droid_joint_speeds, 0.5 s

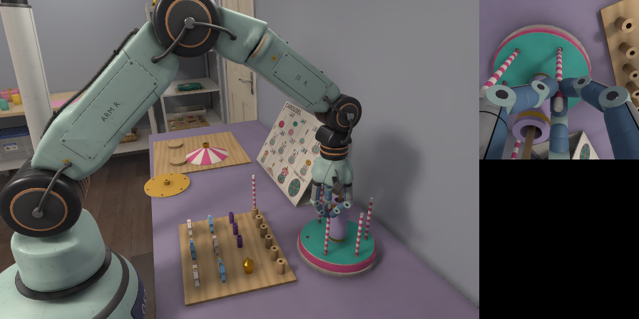R joints 1 35 88 0 52 -125, 551 -7 174, 0 -1 -100, -56 83 0, 2, tips 0 -9 145, 7 4 145, -8 4 145. Torso joints 304. Base. Camera 186 -549 616, 24 87 -42, 96 -29 -5

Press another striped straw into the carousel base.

[0.00, 0.02, 0.01, 0.00, -0.03, 0.00, 0.93, 0.000, 0.000, 0.000, 0.000, 0.000, 0.000, 0.000, 0.000, 0.000, 0.000, 0.000, 0.000, 0.000]
